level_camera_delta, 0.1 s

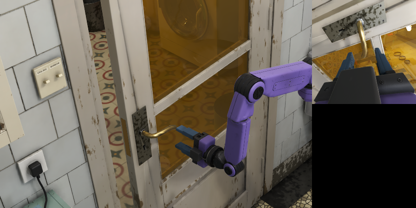R -13 1112 1301, -71 0 70, 11 -99 11, 55. Camera 2048, -5 60 80, 100 9 0

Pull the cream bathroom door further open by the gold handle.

R470499527500500500490
